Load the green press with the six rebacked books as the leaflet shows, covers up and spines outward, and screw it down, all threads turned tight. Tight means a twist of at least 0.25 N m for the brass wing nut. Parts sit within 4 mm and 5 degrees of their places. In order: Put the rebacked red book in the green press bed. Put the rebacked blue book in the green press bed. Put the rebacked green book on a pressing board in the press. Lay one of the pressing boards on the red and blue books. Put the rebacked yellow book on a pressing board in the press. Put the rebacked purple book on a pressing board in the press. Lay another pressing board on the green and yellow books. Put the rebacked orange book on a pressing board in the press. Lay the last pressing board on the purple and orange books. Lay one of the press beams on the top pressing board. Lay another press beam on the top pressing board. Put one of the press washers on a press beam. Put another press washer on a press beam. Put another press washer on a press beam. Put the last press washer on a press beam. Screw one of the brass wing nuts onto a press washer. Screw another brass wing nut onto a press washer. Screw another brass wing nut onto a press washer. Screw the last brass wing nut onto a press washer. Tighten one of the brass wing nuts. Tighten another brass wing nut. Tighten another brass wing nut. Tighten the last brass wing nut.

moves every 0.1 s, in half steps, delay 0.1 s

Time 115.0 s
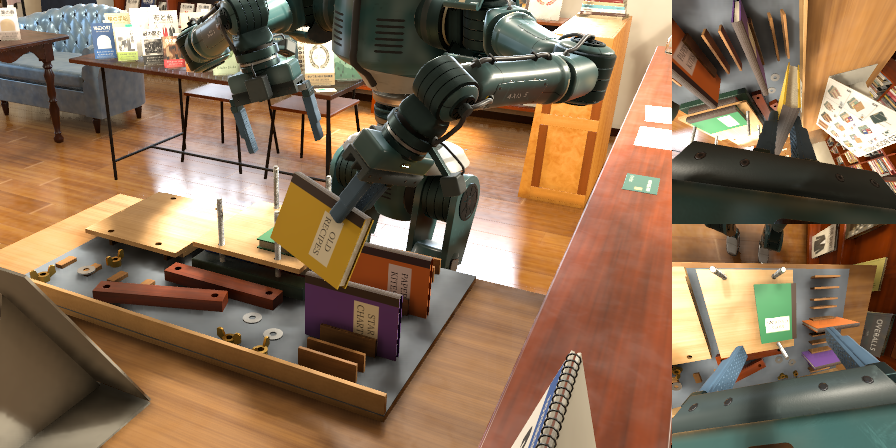C524 R479583523532594493592467478110e434559592 L501589460444581515431463438018e590549500

R477460503493484475500 L474492597483542536500
R490480500 L473496602484538535500
R497496500 L473498605483536534500e531508514
R512516499e500502500 L474500607485536532500
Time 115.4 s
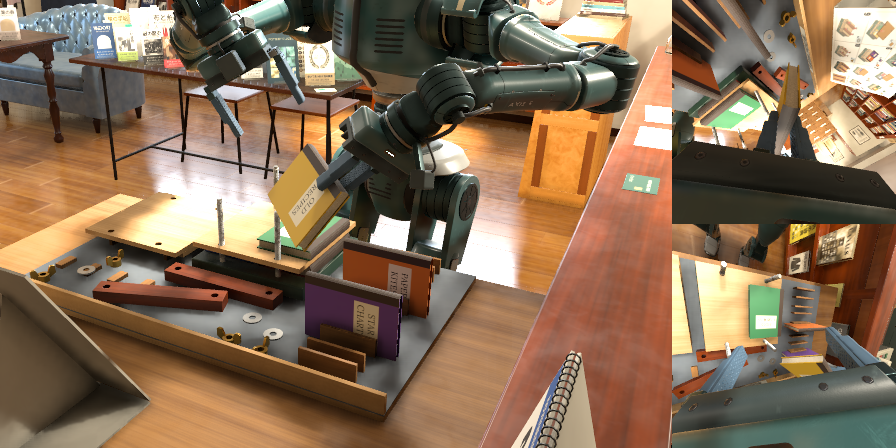C524 R474574524550586494586449491110e432559594 L496587480430567524429438467018e600553504

R519534498 L475500608485536532500
R522540498 L476502605485536532500
R522536498 L478500598485534529500
R514522499 L483500579490526523500
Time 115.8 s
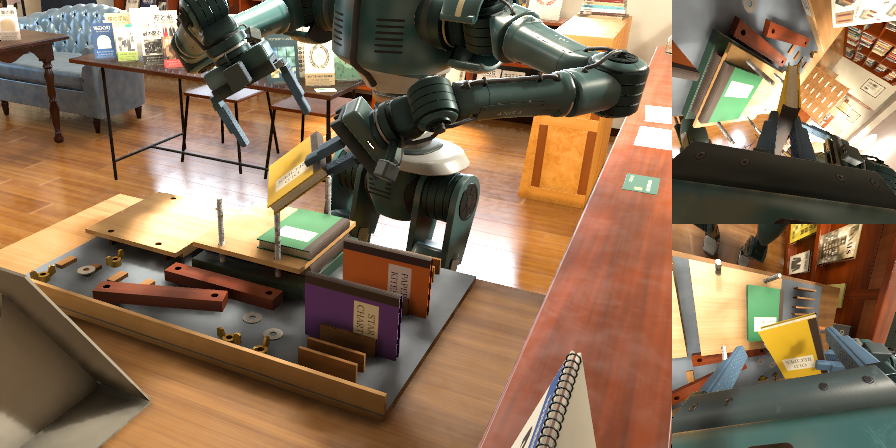C524 R477579523550586494586450491110e432561594 L490587502424554535440420493018e604555506

L487500555492518516500
L494500528
L497498510500504503500
hold
